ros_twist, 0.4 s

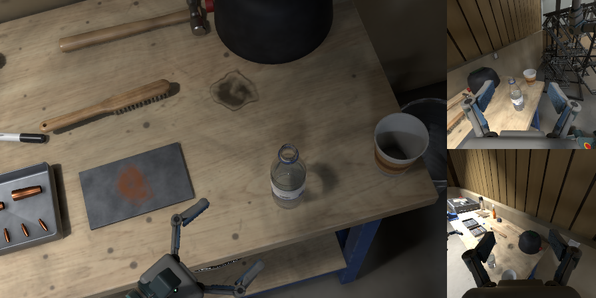R 399 -346 540, 95 31 -7, 32 -94 11, 96. L 483 78 286, 10 -99 -7, -97 -9 -22, 96. Camera 258 172 1066, 38 -18 -91, -60 -80 -10

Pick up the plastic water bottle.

right_twist: {linear: {x: 0.000, y: 0.000, z: 0.000}, angular: {x: 0.00, y: 0.00, z: 0.00}}
right_gripper: {position: 0.096}
left_twist: {linear: {x: 0.048, y: -0.104, z: -0.206}, angular: {x: 0.02, y: 0.33, z: 0.63}}
left_gripper: {position: 0.096}
